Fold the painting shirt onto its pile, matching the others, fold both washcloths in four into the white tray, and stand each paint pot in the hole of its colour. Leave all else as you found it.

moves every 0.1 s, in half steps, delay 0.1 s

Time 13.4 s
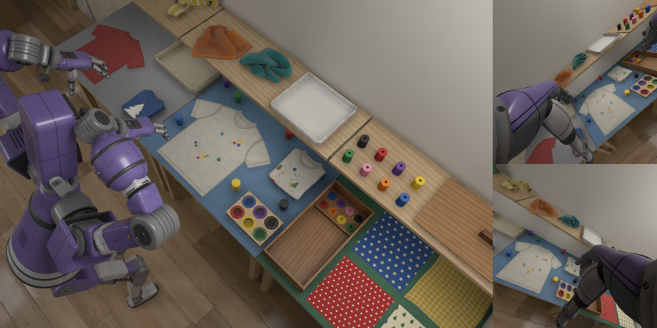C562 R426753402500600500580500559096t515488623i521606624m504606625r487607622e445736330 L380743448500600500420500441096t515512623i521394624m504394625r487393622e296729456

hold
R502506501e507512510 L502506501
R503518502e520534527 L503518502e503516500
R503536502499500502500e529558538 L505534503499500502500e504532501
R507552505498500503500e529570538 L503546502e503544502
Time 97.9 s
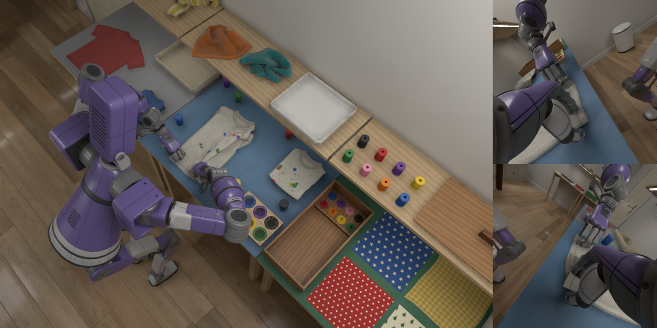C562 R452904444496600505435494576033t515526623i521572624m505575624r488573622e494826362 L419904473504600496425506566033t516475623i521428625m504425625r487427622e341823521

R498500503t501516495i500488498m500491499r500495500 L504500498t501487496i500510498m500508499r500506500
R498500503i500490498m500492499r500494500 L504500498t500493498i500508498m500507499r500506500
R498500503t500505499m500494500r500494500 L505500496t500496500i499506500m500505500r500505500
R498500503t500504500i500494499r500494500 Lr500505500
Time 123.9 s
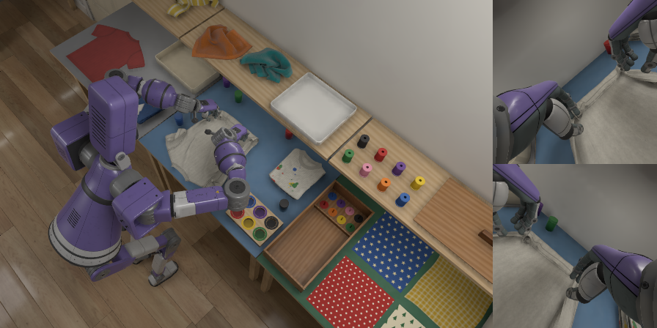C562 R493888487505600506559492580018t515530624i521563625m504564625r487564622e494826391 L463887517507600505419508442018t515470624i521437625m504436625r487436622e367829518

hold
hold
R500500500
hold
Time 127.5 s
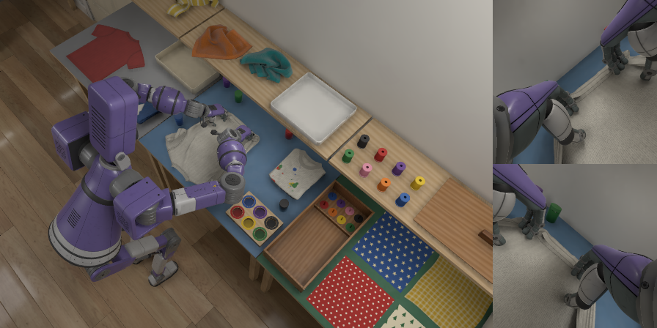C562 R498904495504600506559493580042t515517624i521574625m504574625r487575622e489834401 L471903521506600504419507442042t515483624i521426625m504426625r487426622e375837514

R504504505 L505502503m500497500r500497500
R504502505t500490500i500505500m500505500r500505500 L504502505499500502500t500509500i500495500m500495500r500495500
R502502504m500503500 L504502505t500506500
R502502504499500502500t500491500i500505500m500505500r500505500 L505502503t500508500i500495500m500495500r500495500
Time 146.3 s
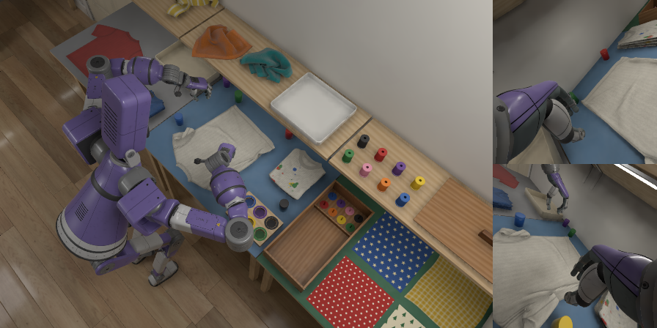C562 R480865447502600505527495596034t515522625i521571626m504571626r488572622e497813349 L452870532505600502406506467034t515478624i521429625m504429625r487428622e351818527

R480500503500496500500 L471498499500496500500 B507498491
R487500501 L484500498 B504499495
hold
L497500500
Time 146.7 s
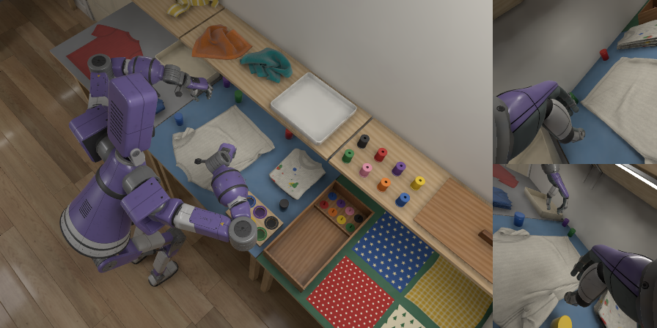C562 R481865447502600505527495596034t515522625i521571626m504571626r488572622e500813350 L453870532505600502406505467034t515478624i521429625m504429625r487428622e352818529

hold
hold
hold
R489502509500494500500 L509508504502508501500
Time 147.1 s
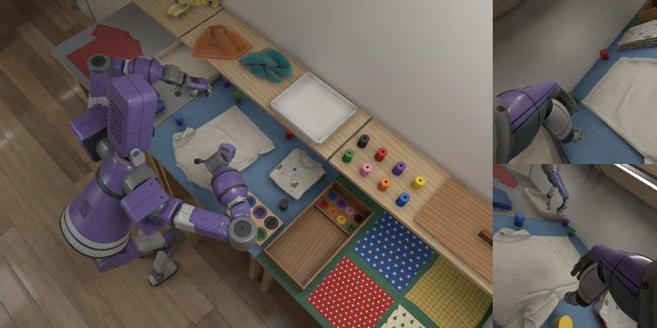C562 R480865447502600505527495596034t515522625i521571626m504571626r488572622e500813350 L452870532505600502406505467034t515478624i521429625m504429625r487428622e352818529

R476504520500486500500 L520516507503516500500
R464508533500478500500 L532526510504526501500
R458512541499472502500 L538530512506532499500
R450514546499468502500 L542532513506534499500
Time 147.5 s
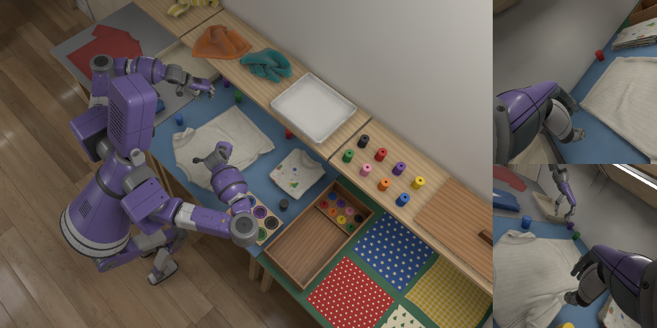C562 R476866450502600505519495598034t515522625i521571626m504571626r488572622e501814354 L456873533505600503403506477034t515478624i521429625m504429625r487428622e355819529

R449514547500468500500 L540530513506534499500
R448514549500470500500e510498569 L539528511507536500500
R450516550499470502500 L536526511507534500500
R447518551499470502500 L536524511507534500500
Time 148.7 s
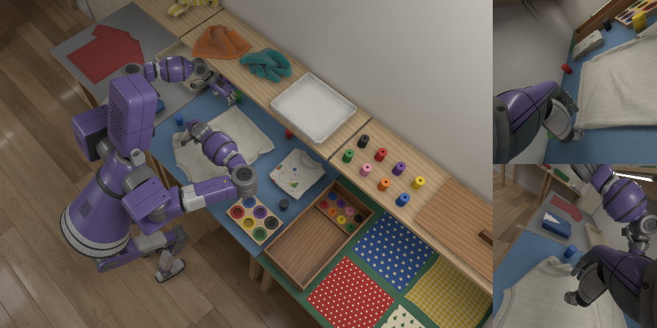C562 R444877483499600503459497591034t515522625i521571626m504571626r488572622e500818401 L477887540507600505409504542034t515478624i521429625m504429625r487428622e384830527

R442526564501478498500e460512580 L524512507500522503500
R449524554500482500500 L520510507500520500500
R463518542500486500500 L514506505500514500500
R479510522502492501500 L508502503500508500500
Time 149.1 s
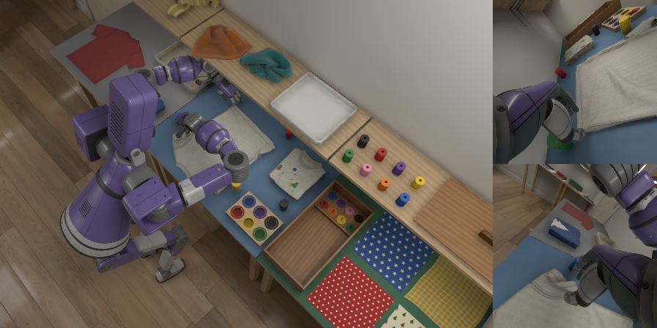C562 R432882496498600502446497584034t515522625i521571626m504571626r488572622e493821417 L482889541507600504417504555034t515478624i521429625m504429625r487428622e396832522

hold
hold
hold
hold
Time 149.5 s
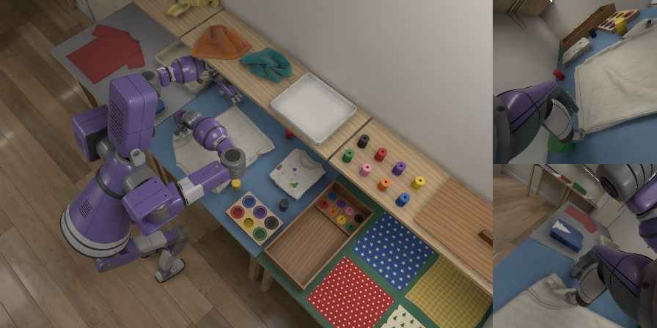C562 R429884498498600503443496582034t515522625i521571626m504571626r488572622e491823420 L483890541507600503419504558034t515478624i521429625m504429625r487428622e400832521

hold
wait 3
R494506498 L500504500499502502500
R487514498 L500508503
R478524497502498501500 L502512504496506502500
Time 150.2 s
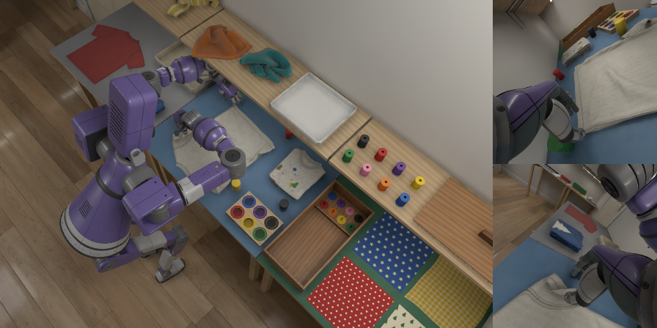C562 R429884498498600503443496582034t515522625i521571626m504571626r488572622e491823420 L483890541507600503419503559034t515478624i521429625m504429625r487428622e400832521

R475532494 L503518507496508502500
R477536494502496501500 L503522507495508504500
R481536496 L500522503496508502500e586496438
R487536498502498501500 L500512497e566496452
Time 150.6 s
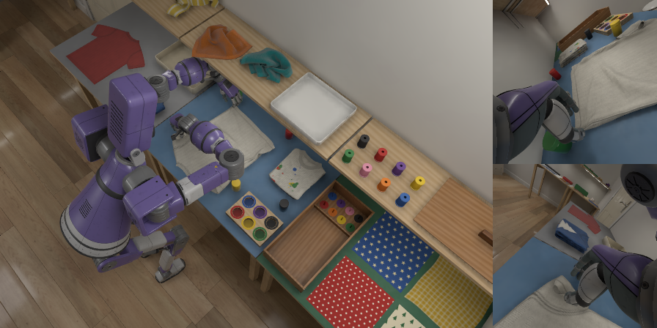C562 R424891497497600504442495581034t515522625i521571626m504571626r488572622e489827422 L484894543505600499422504563034t515478624i521429625m504429625r487428622e409833515

R491534499502498501500 Le528498478
R494524498
L499500502
hold
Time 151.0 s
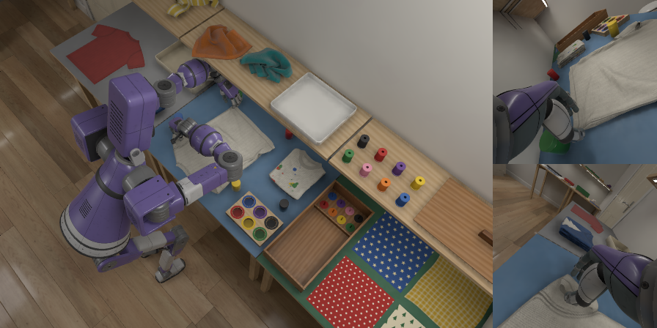C562 R422896497496600504441494580034t515522625i521571626m504571626r488572622e488832422 L483895542505600499423504564034t515478624i521429625m504429625r487428622e417833509

hold
R502504501 L500508503501496498500e460508533
R502508501 L498514499504492498500e421514559
R500514500 L494522498505486496500
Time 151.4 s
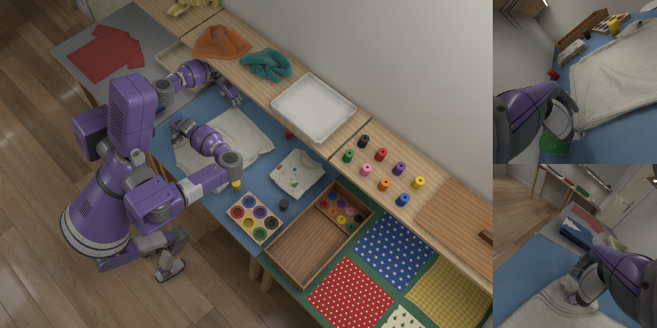C562 R423897497496600505441494580034t515522625i521571626m504571626r488572622e488832422 L484896542505600500422504563034t515478624i521429625m504429625r487428622e415833510

R498518499 L493526493506484495500
R500520500 L496528492506484495500
R500520500501498498500 L496528492505484493500
R500516500 L496524495505486493500
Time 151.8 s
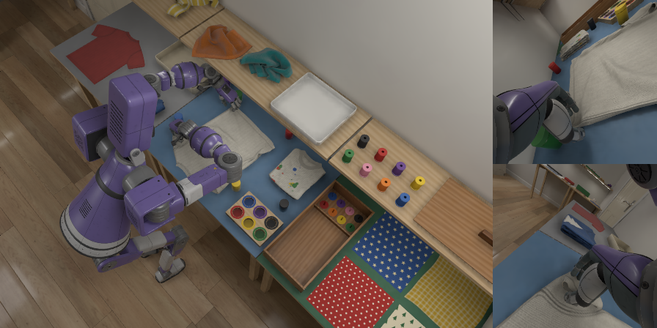C562 R422900497496600504441494580034t515522625i521571626m504571626r488572622e487834422 L483901541508600505416504554034t515478624i521429625m504429625r487428622e400836520

R500512500 L495520497503490495500
hold
hold
L500504500500500500500
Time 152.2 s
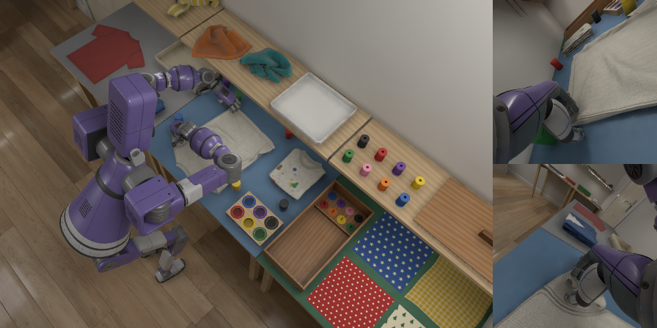C562 R422902497497600505440494580034t515522625i521571626m504571626r488572622e487836422 L482904541510599508413505549035t515478624i521429625m504429625r487428622e394838522

Lt501499500
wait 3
R500500503t500502500i500498500m500499500r500496500 L501504498t501497500i500502500m500502500r500503500
R499502504t500507499i500495499m500498499r500493500 L504504498t501495500m500501500r500506500
R497502505t500503500i500497500m500497500r500498500 L506504495t502484497i500508498m500504499
R497500505t500504499i500497499r500495500 L506504495t502480496i500510498m500505499r500504500
R497500505t501512497i499493498m500496499r500496500 L505504496t502475492i500514497m500508498r500503500
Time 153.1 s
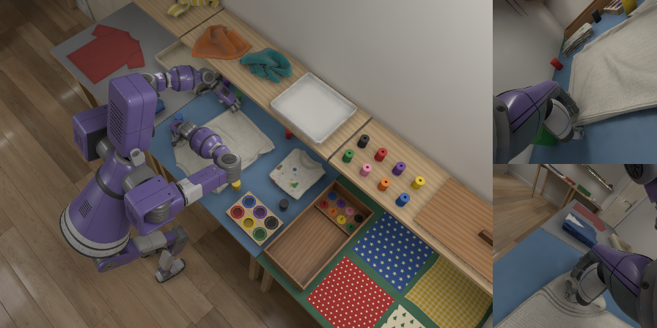C562 R422903498497600505440494580027t515526624i521568625m504569625r488567622e486836423 L483904541510599508413505549028t515474624i521432625m504430625r487433622e394838521

R495500507t500504500i500496500m500496500r500495500 L506502499t502477491i499514496m500509498r500504500
R495500507m500495500r500497500 L505502496i499512496m500508498r500505500
R497500505t499499502i500499502r500495500 L505500496t502487494i499511496m500507498r500505500
R497500505t499501501i500496500m500495500r500495500 L508500496t502487494i500513496r500504500
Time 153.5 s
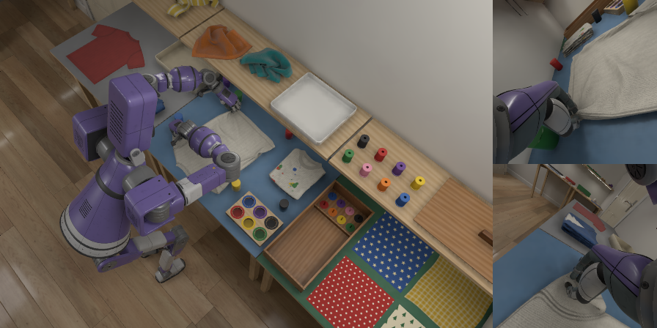C562 R421903499497600505440494580017t516532624i521563625m504565625r488563622e485836424 L484904540510599508413505549000t516454619i520441623m504440623r487437622e396838521

R495500507t500504500i500495500m500495500r500494500 L508502496t502486494m501505499r500503500
R497500505t500505500i500494500m500495500r500494500 Li500515495m501505499r500503500
Rt500505500i500495500m500495500r500494500 Lt502484493m501506499r500503500
Rt500505500i500494500m500495500r500494500 L500502500i499516494r500503500
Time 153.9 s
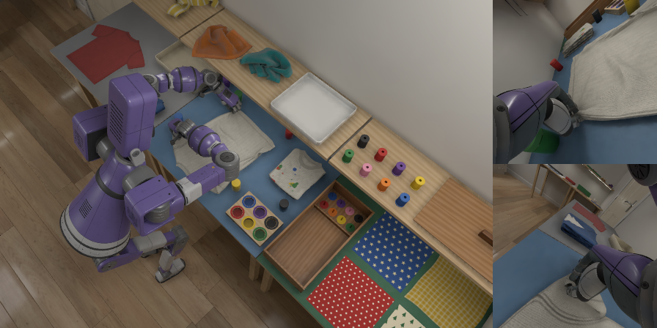C562 R420902500497600505440494580010t515534624i521559626m504559625r488556622e485836425 L485904539511599508413506549000t517454619i521441624m504442623r487442622e397838520

Rt500505500i500494500m500495500r500494500 Lt502483492m500506498
Rt500505500i500494500m500495500r500494500 Li499517494m500507498r500502500
Rt500505500i500493499m500495500 Lt502482491
Rt500507499i500493498m500494499 Li499518493m500507497r500502500
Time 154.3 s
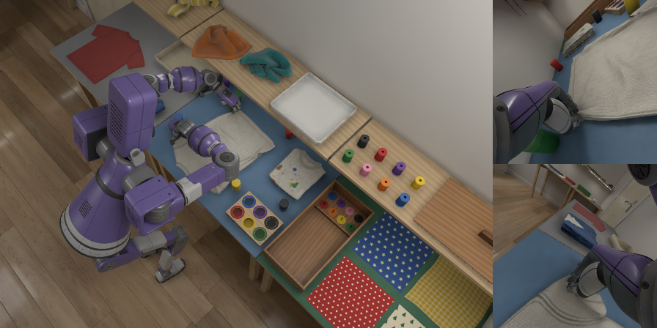C562 R420902500497600505440494580000t515538625i521553626m504554626r488549622e484836425 L485904539511599508413506549000t517454620i521441625m504443624r487445622e397838520

Rt500508499i500495499m500495499 L500504500t502481491i499518493m500507497
Rt502518494i498489496m501494497
Rt504530487i497482492m501491495 Lr500501500
Rt505538481i497478489m502488493 Lt501480490i498519492r500501500
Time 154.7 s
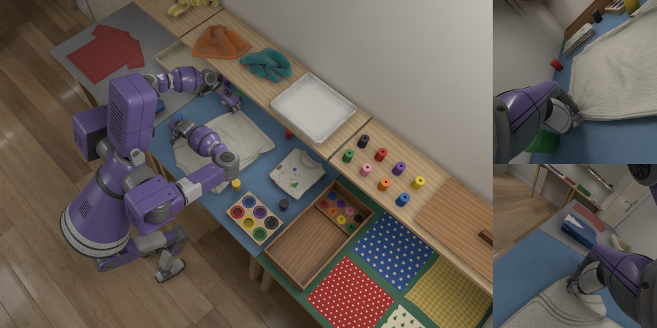C562 R420902500497600505440494580000t514539626i521551626m504551627r488547622e485836425 L485904539511599508413506549000t518454620i522441625m504445624r487446622e397838520

Lm501507497
Lr500501500
hold
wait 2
R500496500e502490501
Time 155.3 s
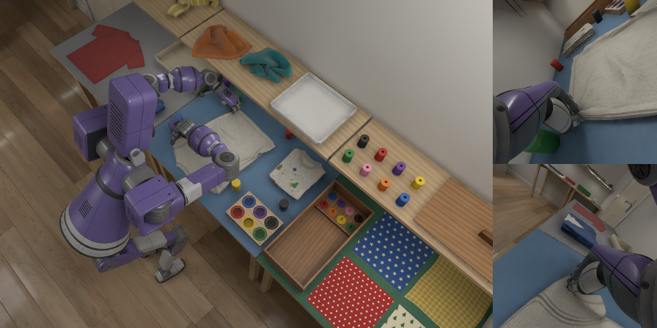C562 R420902500497600505440494580000t516541625i522550626m508552626r488547622e485836425 L485904539511599508413506549000t518454620i522441625m505445624r487448622e397838520

R503490500 Li497520492
R503482500
R504478498
R504474498 Lr500501500
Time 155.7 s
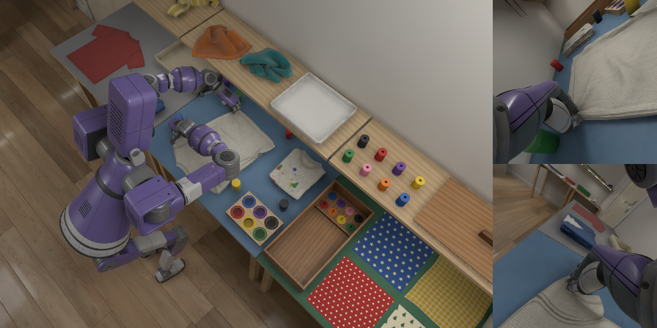C562 R421901500497600505440494580000t516541625i522550626m508552626r488547622e485834425 L485904539511599507413506549000t517454621i519441625m505446624r487448622e397838520

R504474498 Lt502479490
R504480498
R503486500
Li502521491
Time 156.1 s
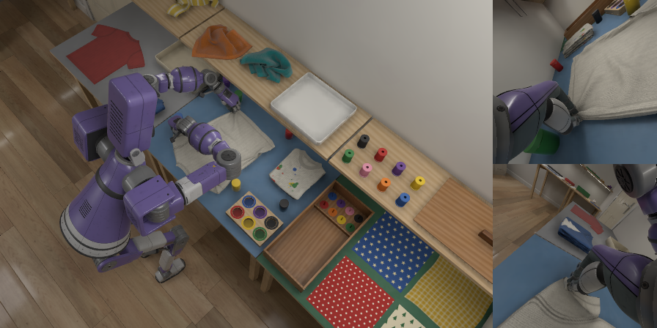C562 R421896499497600505440494580000t516541625i522550626m508552626r488547622e486831424 L485904539511599507413506549000t516454621i518441626m505445624r487449622e397838520

R502496501 Lm500508496
hold
R500500500 Lt500479489i494519492r500501500
hold
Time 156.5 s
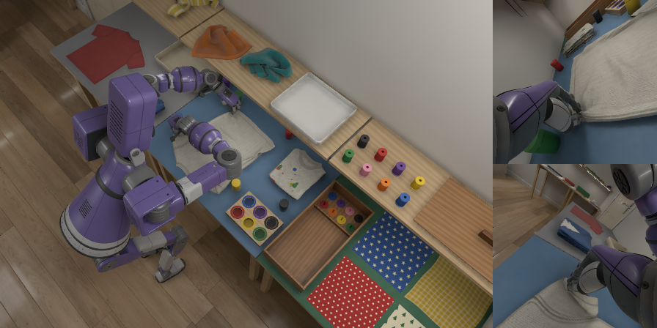C562 R422894499497600505440494580000t516541625i522550626m508552626r488547622e487830424 L486904539511599507413506549000t520453621i528443625m504446624r487449622e397838520

hold
Li495520492
Lm501507497
hold
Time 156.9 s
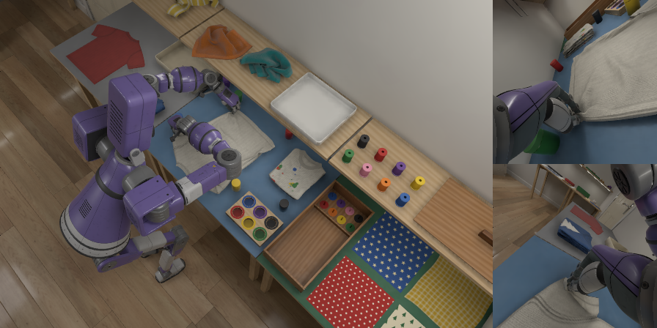C562 R422895499497600505440494580000t516541625i522550626m508552626r488547622e487830424 L485904539511599507413506549000t517453621i523442626m504447624r487449622e397838520

Li499522491
hold
Lt501479489
Li490518492m500508496r500501500
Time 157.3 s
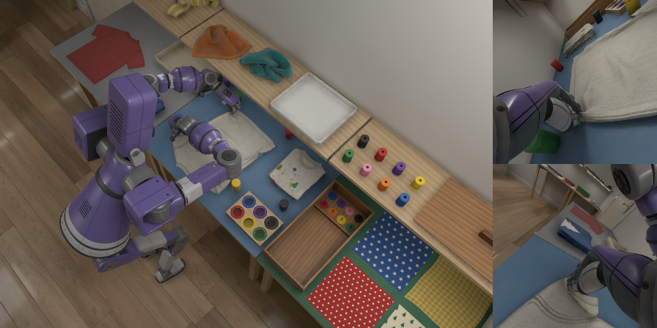C562 R422895499497600505440494580000t516541625i522550626m508552626r488547622e487830424 L486904539511599507413506549000t520453621i529444626m504446624r487449622e397838520

Lt499478489i490516493
Li492518492
Li497521491
Lm501509496r500501500
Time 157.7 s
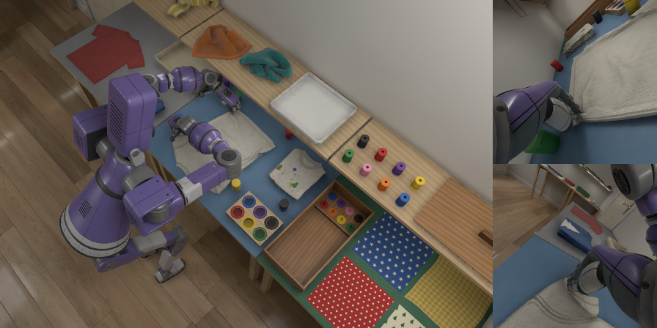C562 R422895499497600505440494580000t516541625i522550626m508552626r488547622e487830424 L486904539511599507413506549000t517452621i525443626m503446625r487450622e397838520

Lt502478488
Lm501510495
Li490516493
hold
R506496499 L498502499502500501500i492518492
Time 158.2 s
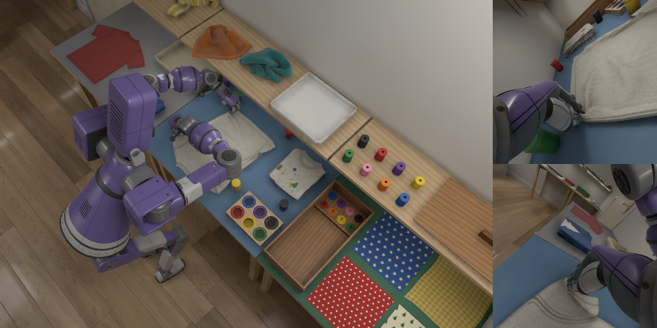C562 R422895499497600505440494580000t516541625i522550626m508552626r488547622e487830424 L486904539511599507413506549000t517452621i528445626m503445625r487451622e397838520

R512484496502500501500 L501496498503500502500i496521491
R520472492503500502500 L505486493505500503500
R529464486505500503500 L508474489505502503500i494520491
R536464481504500505500 L510470485507502505500
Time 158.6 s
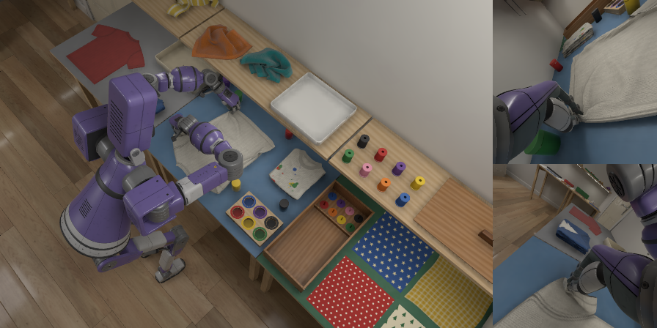C562 R424891498496600507440492580000t516541625i522550626m508552626r488547622e490828420 L486902538509599510413503549000t515452621i524444626m503445626r487451622e396836521

R539466476505500506500e531478456 L513474482505504506500
R538474471507500505500 L514478480505504506500
R540478465508498506500 L515482479507504507500
R542482461508498506500 L515486479509504509500
